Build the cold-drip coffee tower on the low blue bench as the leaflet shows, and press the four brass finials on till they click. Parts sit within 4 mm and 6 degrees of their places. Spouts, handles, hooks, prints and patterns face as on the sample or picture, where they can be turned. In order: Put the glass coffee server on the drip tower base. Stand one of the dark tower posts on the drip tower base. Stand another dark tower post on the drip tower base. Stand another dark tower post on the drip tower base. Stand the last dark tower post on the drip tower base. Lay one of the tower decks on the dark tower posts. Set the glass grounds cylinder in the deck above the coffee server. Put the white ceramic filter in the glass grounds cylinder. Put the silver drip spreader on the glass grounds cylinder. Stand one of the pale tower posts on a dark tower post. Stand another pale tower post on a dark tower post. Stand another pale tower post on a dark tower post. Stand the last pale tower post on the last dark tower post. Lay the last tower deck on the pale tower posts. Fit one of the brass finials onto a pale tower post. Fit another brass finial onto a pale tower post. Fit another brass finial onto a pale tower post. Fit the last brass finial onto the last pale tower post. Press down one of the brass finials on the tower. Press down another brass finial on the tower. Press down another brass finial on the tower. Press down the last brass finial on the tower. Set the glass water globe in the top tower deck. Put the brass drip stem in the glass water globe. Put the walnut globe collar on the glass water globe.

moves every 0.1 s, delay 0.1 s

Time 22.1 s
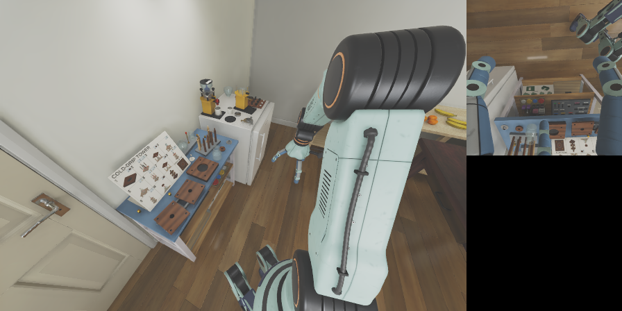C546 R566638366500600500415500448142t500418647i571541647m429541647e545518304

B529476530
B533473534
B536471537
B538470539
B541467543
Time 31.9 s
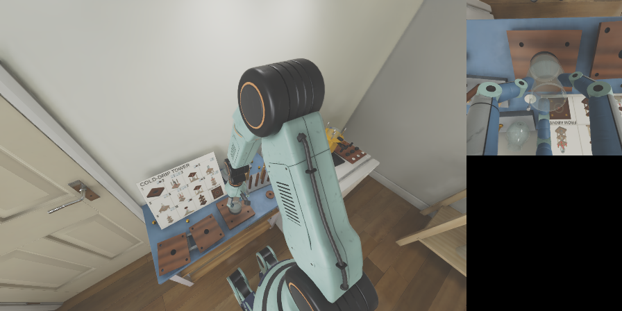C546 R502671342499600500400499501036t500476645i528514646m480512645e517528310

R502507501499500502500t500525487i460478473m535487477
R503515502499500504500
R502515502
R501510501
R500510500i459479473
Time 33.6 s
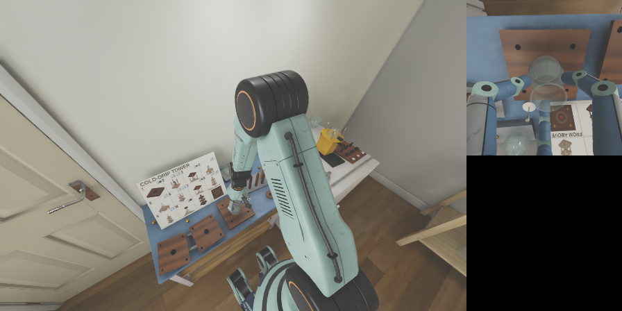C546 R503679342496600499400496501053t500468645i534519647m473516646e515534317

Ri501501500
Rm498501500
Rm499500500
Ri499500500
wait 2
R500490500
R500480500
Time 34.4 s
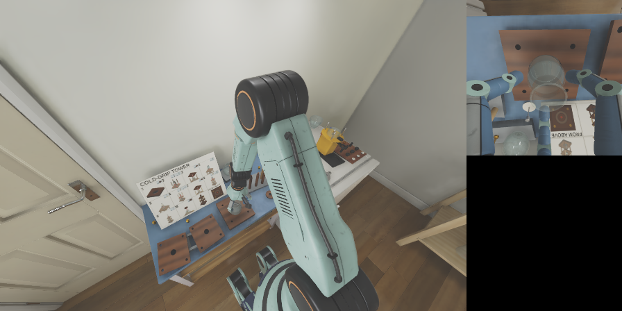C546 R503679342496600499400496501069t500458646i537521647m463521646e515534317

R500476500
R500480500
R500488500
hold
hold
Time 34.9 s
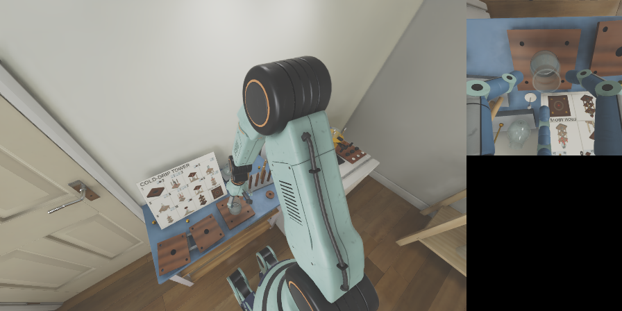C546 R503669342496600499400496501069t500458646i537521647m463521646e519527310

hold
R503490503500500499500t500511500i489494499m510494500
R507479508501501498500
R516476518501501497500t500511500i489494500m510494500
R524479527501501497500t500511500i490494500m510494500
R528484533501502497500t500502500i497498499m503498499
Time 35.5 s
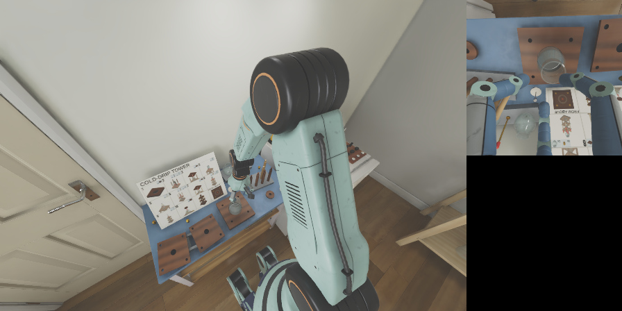C546 R507662347498600500400498502047t500469646i527516646m472516646e522523307

R530488536502502496500t500512496i484491493m516491493
R531493537502502496500t500504500i496498500m504498500
R531496538502502496500t500502501i499500502m501500502
R530500536502501496500t500498501i502501502m498501502
R529502533502501496500t500513495i484491492m516490492
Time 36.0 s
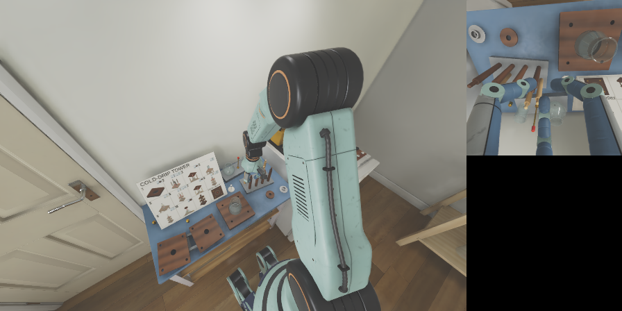C546 R523656366504600502400504505026t500478646i517510645m482511645e528525311

R522506525501502497500t500499500i500500501m500499500
R513510516501501498500t500506498i492495496m509495496
R506508508t500494503i509505504m492505504
R502502502501500499500
hold
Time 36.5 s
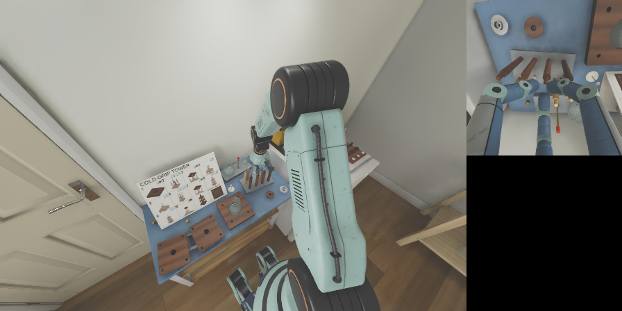C546 R533660377508600504401508507013t500483644i511507643m489506643e531531319

hold
R499510500
R499519499
R499521499
R500519500
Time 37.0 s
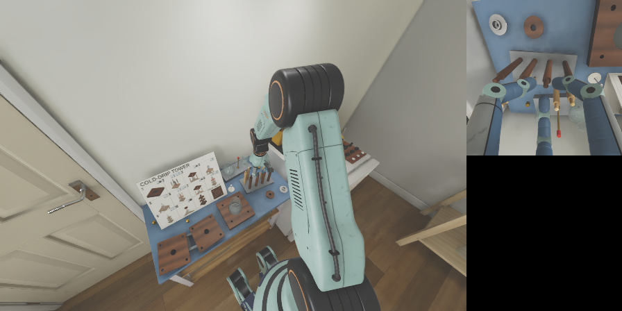C546 R533664377509599504401509507027t500478646i518511646m482510646e531533321

R500517500
R500513500
R500507500
hold
hold
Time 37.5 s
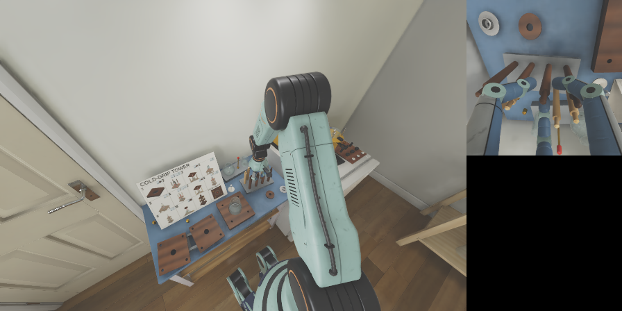C546 R533671377509599504401509507027t500478646i519511646m482510646e530537325

Rt500505500i496498500m503498500
hold
Rt500505500i496498500m504498500
Rt500505500i496497500m504498500
Rt500505500i496497500m504498500
Rt500505500i496497500m504498500
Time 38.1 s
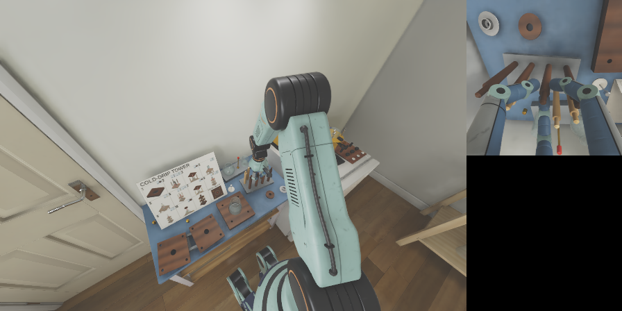C546 R533671377509599504401509507016t500485646i514508646m486508646e530537325

Rt500499500i499500500m502499500
Rt500511494i486492491m514492492
Rt500522486i473484479m527485480
Rt500530479i465480468m534480468
Rt500528480m534481469
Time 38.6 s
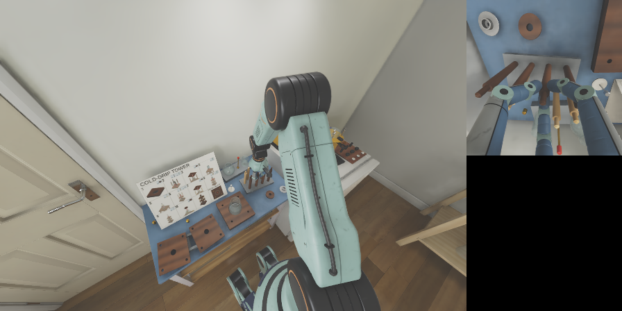C546 R533671377509599504401509507009t500488646i511507646m489506646e530537325

Rt500527481i467480470m533481470
hold
hold
R500490500
R499480497500501500500
R498478486500504500500
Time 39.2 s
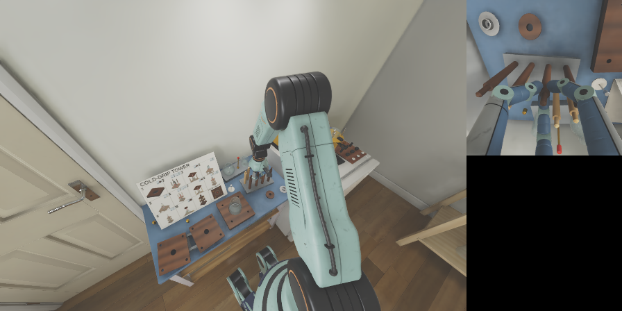C546 R533670377509599504401509507008t500489645i511507645m489506645e530536324

R496483473500506500500
R494487460500508500500
R492490451500509500500m534482470
R488491449499510500500
R483492450499510500500
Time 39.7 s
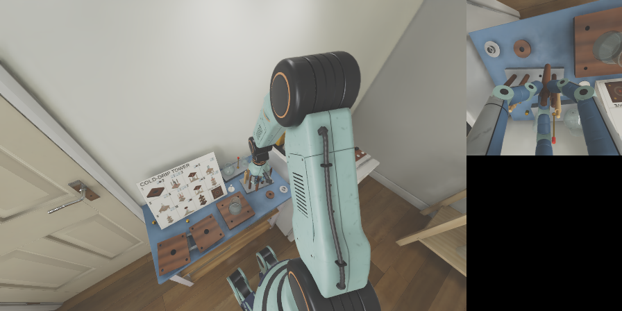C546 R531661360510599504402509519008t500489645i511507645m489506645e529525311

R475493453499510500500
R468493458499510500500
R462493463499510500500
R457494468499510500500
R456498472499510501500
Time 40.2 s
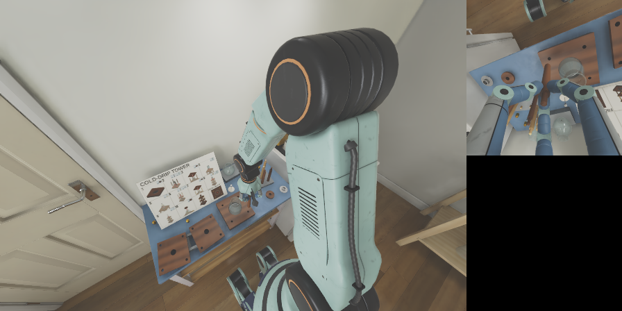C546 R516657336511599502408509537008t500489645i511507645m489506645e524517297

R459502475499509501500
R471509484499506500500
R484514492499504500500
R493511497
R498504500500501501500
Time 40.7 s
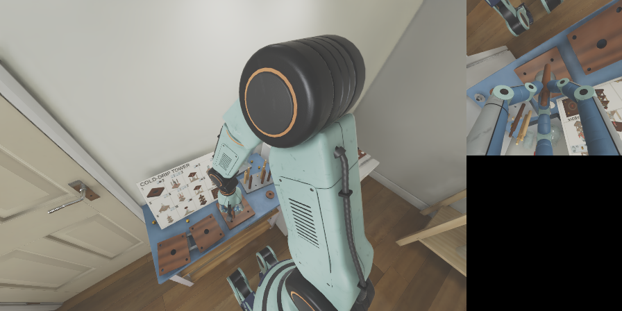C546 R499659325511599499414510550008t500489645i511507645m489506645e517519296

hold
Rt500526482m534483470
R499501500
R498507499
R497513499
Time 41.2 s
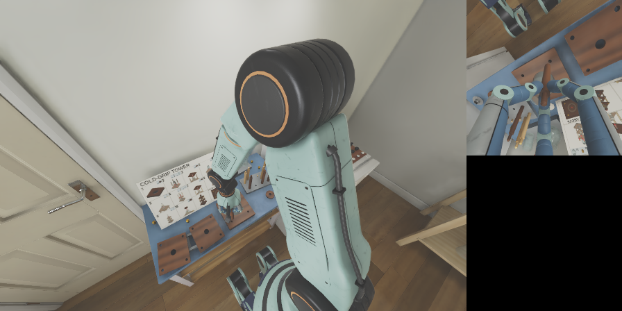C546 R498660325511599499414510551008t500489645i511507645m489506645e516520296

R497514500
R498511500
R500509499
R501508499
R502509499
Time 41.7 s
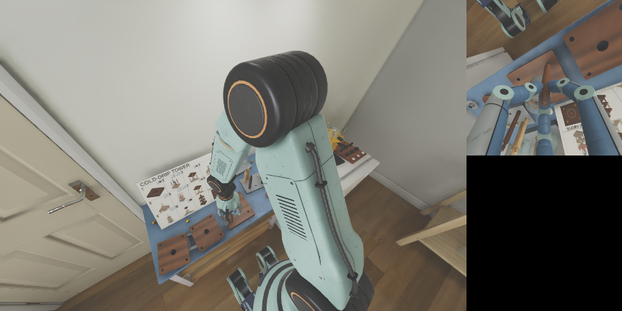C546 R497667324511599499414510551008t500489645i511507645m489506645e512524301

R503510499
R503515498t500526482m533481471
R502515499
R501511500
R501510500
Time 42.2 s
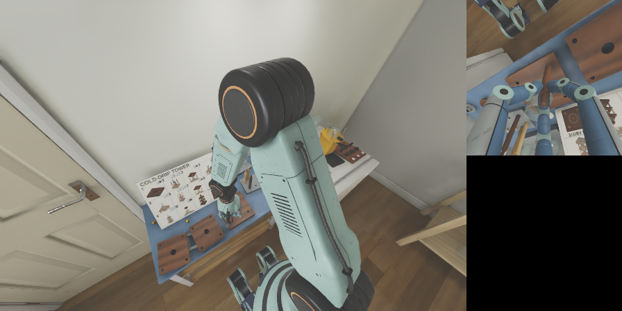C546 R498670324510599500414509551008t500489645i511506645m489505645e510526303

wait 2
R501506500t500514492i481489488m519490488
R501502500t500501500i499500500m501500500
R501502500t500498500i501501500m499501500
Rt500497500i503502500m497501500
Rt500493500i505503500m495503500
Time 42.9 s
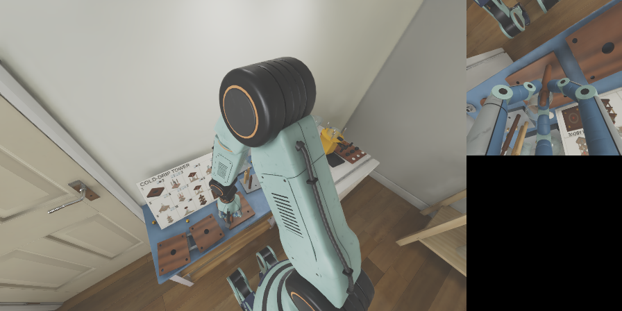C546 R498670324510599499414509551011t500487645i512507645m487506645e510526303

Rt500492501i507504501m494504501
R500500500i505503501
Ri503501501
R500493500m499501501
R500481500
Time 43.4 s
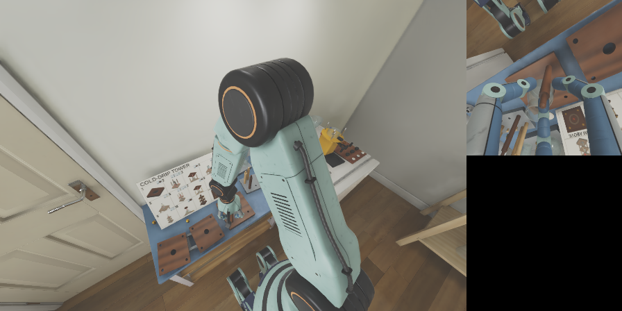C546 R498671324511599499414509551027t500479646i519511646m481510646e510526303

R500474500m500501500
R501472501
R504476508500501500500
R510484519500503501500
R516491530500504502500
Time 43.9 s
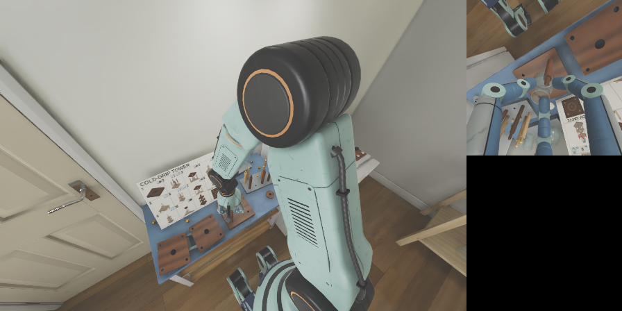C546 R499658326510599500414509551028t500478646i519511646m481511646e517518295

R521494539500505502500
R523496544501506502500
R524498546501507503500
R524500544501506502500
R524500546501506502500
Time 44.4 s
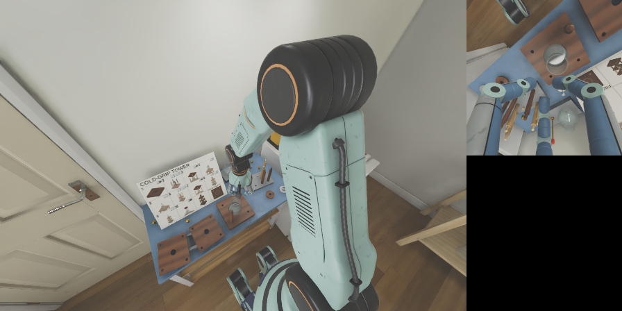C546 R509655346505600499420505560028t500478646i519511646m481511646e523520302

R523502544501506502500
R524505544501506502500
R520508536501505502500
R514511526501504502500
R507510514
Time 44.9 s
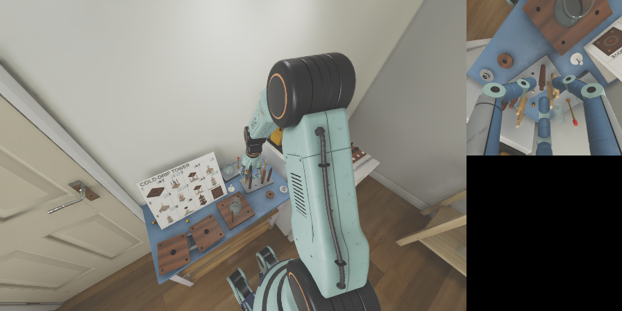C546 R522657369500600499427501568028t500478646i519511646m481511646e528527314

R503505506
hold
hold
hold
R499509499500501500500
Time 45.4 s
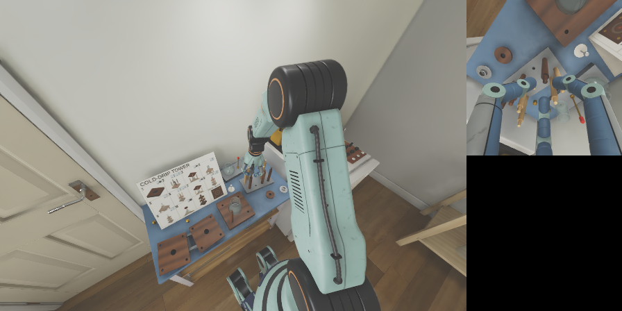C546 R524660373500600500428500569028t500478646i519511646m481511646e529530318

R499518498
R499521498
R499519499
R500516500
R500513500
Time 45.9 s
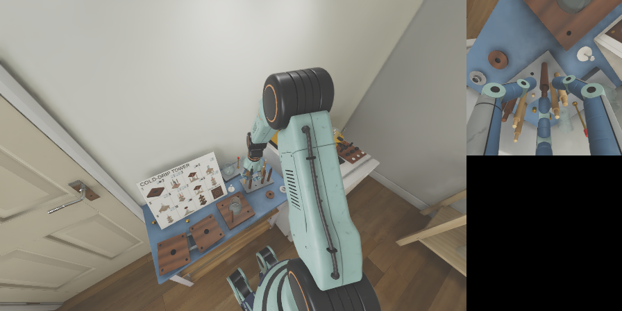C546 R524669373500600500429500570028t500478646i519511646m481511646e528534322

R500508500
hold
hold
hold
Rt500504500i496498500m504498500
hold
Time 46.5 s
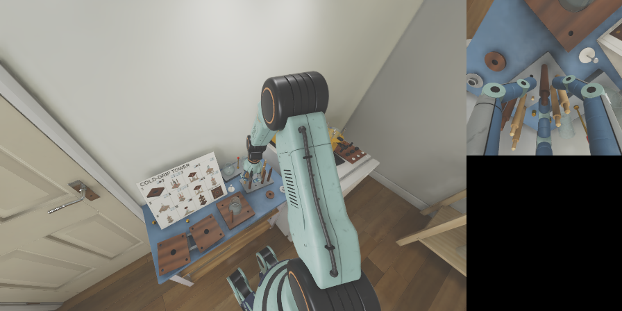C546 R524672373500600500429500570028t500478646i519511646m481511646e528537324

Rt500504500
Rt500504500i496498500m504498500
Rt500504500m504498500
Rt500504500i496498500m504498500
Rt500504500i496498500m504498500
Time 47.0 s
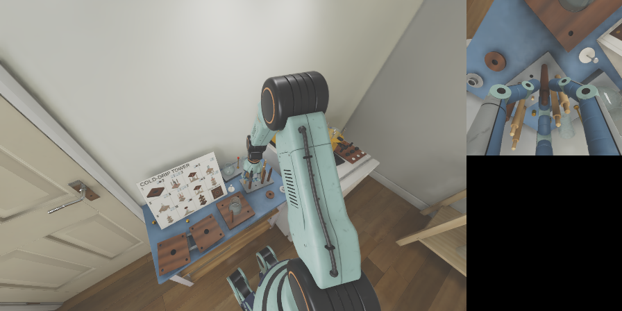C546 R524671373500600500428500570015t500485646i514508646m487508646e528536324

Rt500504500i496498500m504497500
Rt500505498i493496496m508495496
Rt500516490i479488485m522487484
Rt500526481i468481471m533481470
Rt500528480i466481469m534481468
Rt500527481i467481470
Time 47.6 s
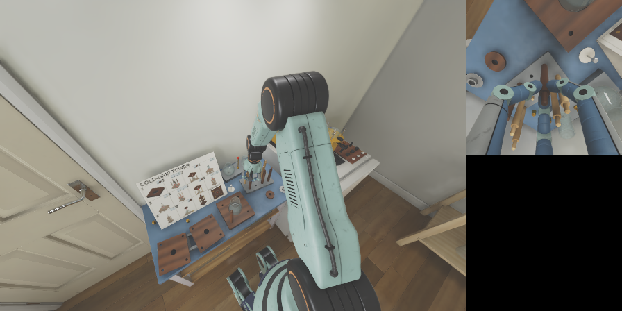C546 R524671373500600500428500570008t500488645i511506646m489506646e528537324

hold
hold
R500490500m533481470
R499482499
R493481494
R484483489500499500500
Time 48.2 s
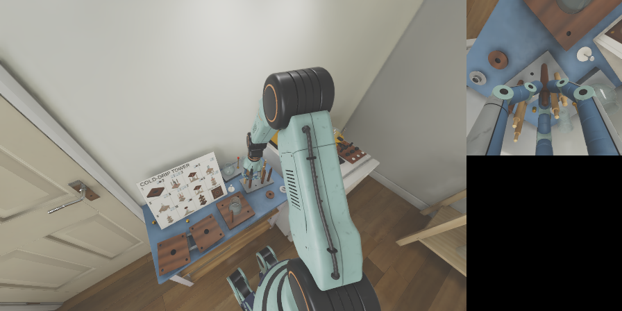C546 R523667372500600500428500570008t500489645i511506645m489506646e528534322

R473485482500498500500
R465486475500498500500
R462488473500498500500
R461490472499498500500
R460492472499498500500
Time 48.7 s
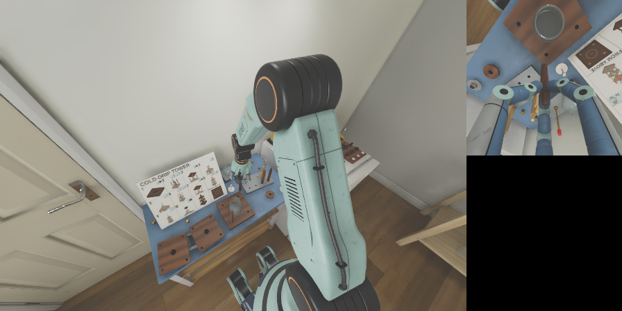C546 R506659361500600500426500567008t500489645i511506645m489506646e523527312

R461494473
R464497474500498501500
R468501477
R478508485499499501500
R489512492499499500500
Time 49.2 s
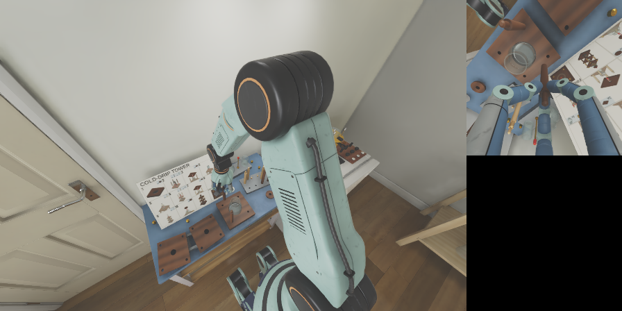C546 R487658347500600500424500565008t500489645i511506645m489506646e515524304

R496509497
hold
hold
hold
R500509501
R500517501
